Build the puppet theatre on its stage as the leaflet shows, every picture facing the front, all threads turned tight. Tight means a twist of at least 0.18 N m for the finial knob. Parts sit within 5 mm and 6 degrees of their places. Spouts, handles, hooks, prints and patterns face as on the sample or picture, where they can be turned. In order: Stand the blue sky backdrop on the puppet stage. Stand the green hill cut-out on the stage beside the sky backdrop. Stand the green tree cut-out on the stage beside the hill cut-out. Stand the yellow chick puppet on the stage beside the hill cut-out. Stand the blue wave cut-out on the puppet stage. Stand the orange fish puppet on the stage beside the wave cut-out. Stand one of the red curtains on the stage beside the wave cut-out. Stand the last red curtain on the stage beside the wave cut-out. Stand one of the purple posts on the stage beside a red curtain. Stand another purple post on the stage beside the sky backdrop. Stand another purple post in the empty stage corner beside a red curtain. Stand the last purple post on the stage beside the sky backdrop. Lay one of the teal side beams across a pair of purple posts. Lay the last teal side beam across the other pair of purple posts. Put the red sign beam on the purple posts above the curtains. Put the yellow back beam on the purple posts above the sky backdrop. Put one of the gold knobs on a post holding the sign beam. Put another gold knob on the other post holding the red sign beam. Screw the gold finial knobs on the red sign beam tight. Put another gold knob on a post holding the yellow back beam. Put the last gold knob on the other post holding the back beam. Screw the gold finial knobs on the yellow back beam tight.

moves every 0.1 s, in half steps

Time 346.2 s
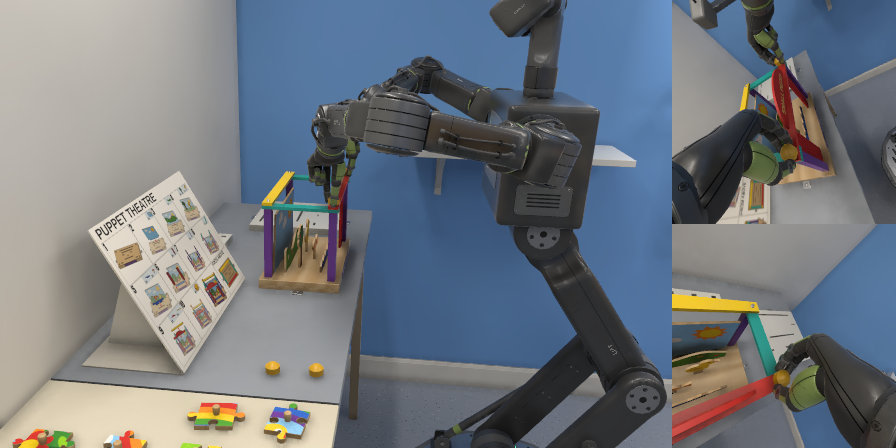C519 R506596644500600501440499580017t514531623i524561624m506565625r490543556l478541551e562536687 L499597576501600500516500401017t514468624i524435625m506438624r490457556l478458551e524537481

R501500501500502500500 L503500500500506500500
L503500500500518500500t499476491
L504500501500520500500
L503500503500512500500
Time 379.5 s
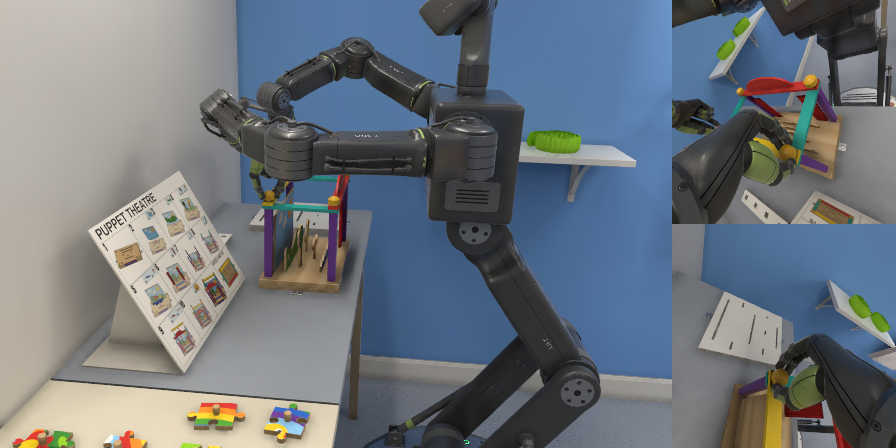C519 R469595647500600501543499590019t515530624i524565625m506564624r490543556l478542551e513525671 L462595580500600499420500440019t516469624i524435625m506434625r490457556l478458551e482554508

hold
R503496500500496500500t501506498i500497499m500496498 L501496499500496500500t499492498m500505499
R503496500500492500500t500503500i500499500m500498500 L501496499500492500500t500497499i500501500m500502499
R504496498500488500500t500499500i500501500m500501500 L503498500501490501500t500501500i500499500m500499500
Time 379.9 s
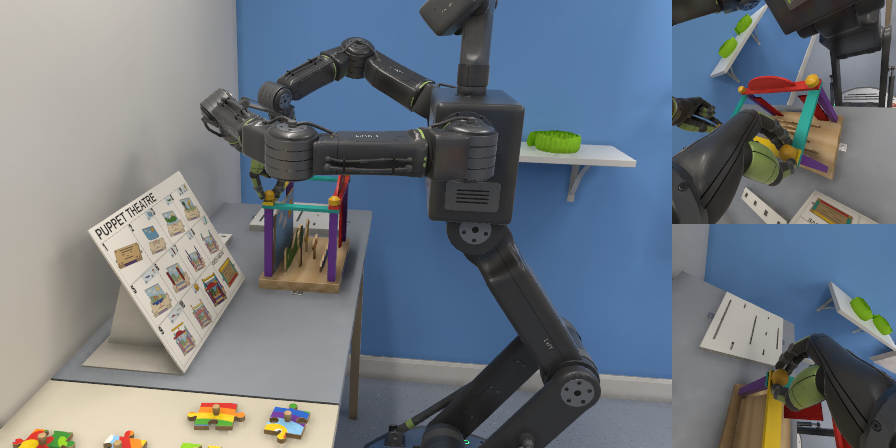C519 R469595648500600501541499591020t515530624i524565625m506564624r490543556l478542551e514524671 L462595580501600499422500437020t516469624i524435625m506434625r490457556l478458551e482554507

R503496497500484500500t500498500i500503500m500503500 L503498500501484501500t500503500i500497500m500497500
R501498499500470500500t500496500i500505500m500505500 L503498497500468500500t500504500i500495500m500495500
R503498500500450500500t500492500i500507500m500508500r500498503l500499501 L503498497500450500500t500508500i500494500m500494500r500502503l501502502
R504498498500428500500m500505500r500499503l501497503e530488526 L501498499500428500500t499508500m500496500r500501503l501502503
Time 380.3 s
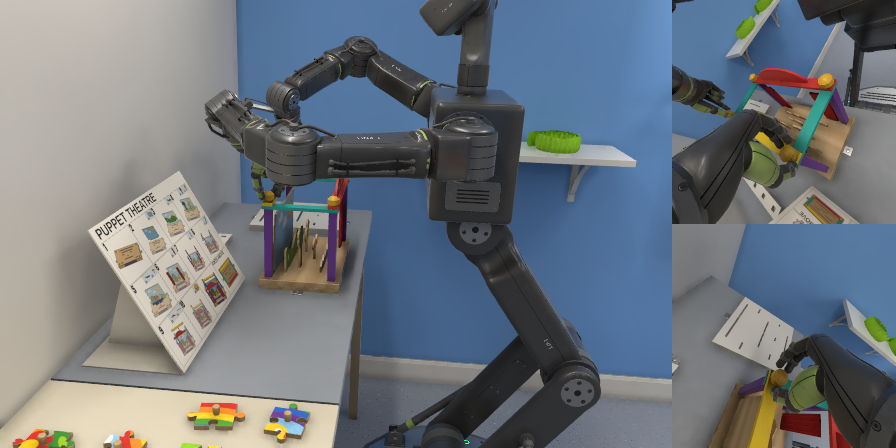C519 R469595648500600501517499599030t515525624i524570625m506570625r490543557l478541552e516524674 L462595580500600499440499420030t516474624i524430625m506429625r490457557l478459551e483555500

R504498498500412500500t500496500r500498506l501498505 L503498500500412500500t499505500r500502506l501502506
R504498498500408500500l500499503 L504498498501408501500l500501504
R503500500499410501500m501500501r500500504l500500502e553506552 L503498500503410500500l500500502e522460448
R503500500500416500500r500500502l500500502 L501498501501416499500r500500502l501500502
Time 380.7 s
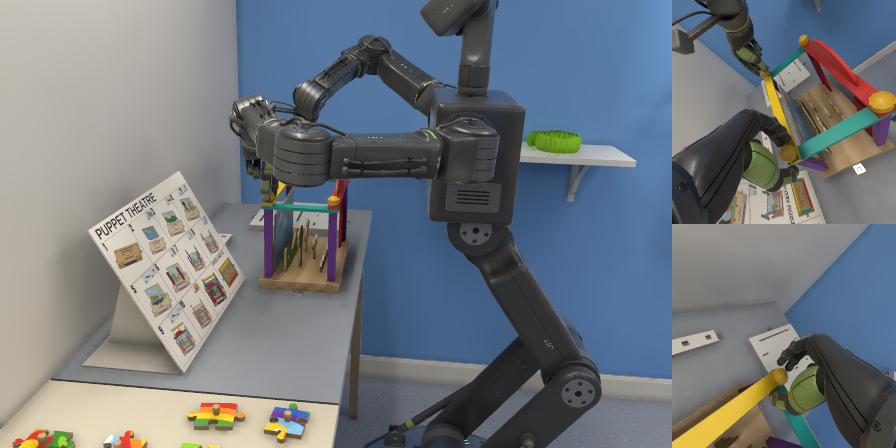C519 R470595647500600500451500587037t515521624i524573625m506573625r490541563l478539556e527523684 L462595580500600500503500400037t515479624i524428625m506427625r490459562l478461557e488550487

R503498500500422500500r500500502 L503498500501422499500r500500502l501500502
R503498500500424500500l500500502e559544557 L503500500501422499500r500500502e510450498
R503498500500426500500r500500502 L503498500500424500500r500500502l500500502
R501498501499428501500r500499501l500500502 L503496500500426500500
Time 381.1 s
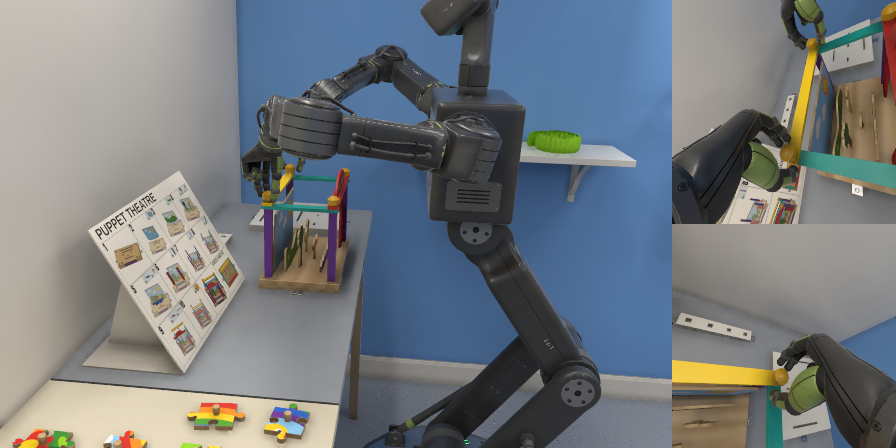C519 R470595648500600500411500545037t515521624i524573625m507573626r490541565l478539558e539531696 L463595580501600500558500418037t515479624i524428625m506427625r490459565l479461559e491539485

R503498500499424501500r500499501 L503498500500422500500r500501501e492468536
R503498497500420500500l501500501 L500498500500420500500
R501498499500420500500 L500498500501418501500
R500498500501422501500e531518514 L501498499501420501500
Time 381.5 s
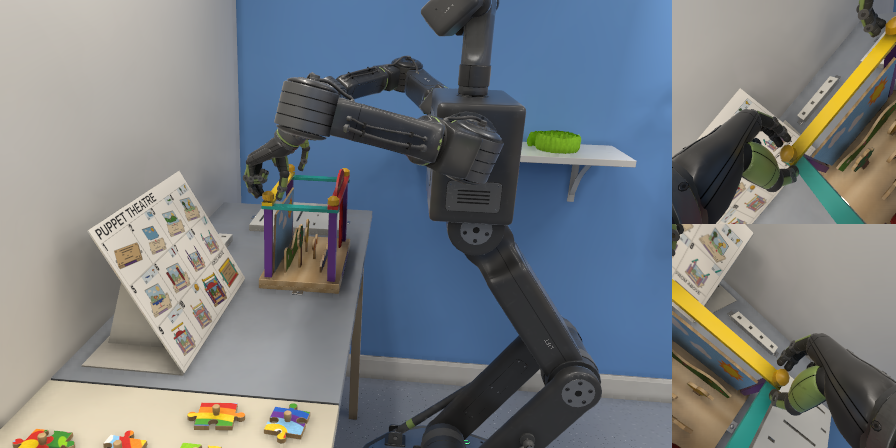C519 R470595648500600500401500487037t515521624i524573625m507573626r490540566l479539560e551538702 L463595580500600501594500465037t515479624i524428625m506427625r490460566l478461560e488534495

R501498499501424501500 L501498499500424500500
R501496499500424500500e502522504 L501498499500424497500e489484573
R501498499500424500500e489532504 L501498499501424499500
R503498500500424500500e474538499 L503498497500424500500
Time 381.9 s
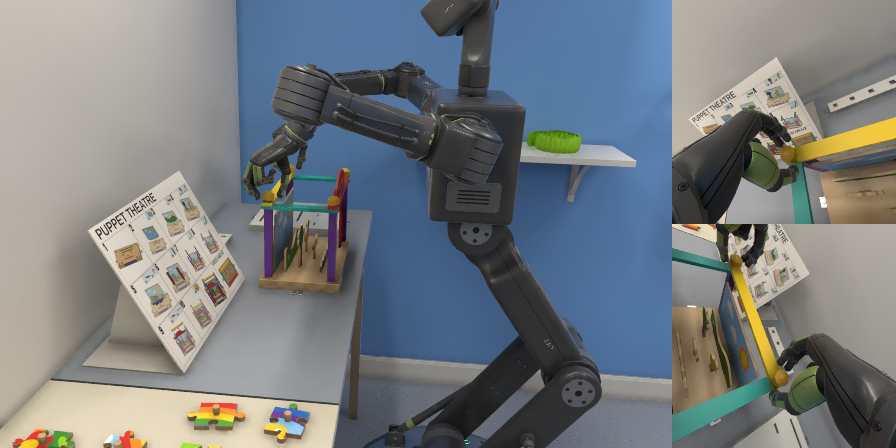C519 R470595648500600500424500435037t515521624i524573625m507573626r490540566l479539560e552543703 L462595580500600501597500523037t515479624i524428625m506427625r490460566l478461560e486531510

R503498497501416501500e457536491 L503498497500416500500
R503498497500406500500 L501500499500408500500e504490583
R503498497500400500500 L501500499499402499500e514474587
R501496496499400501500 L501496499500400500500e516480578
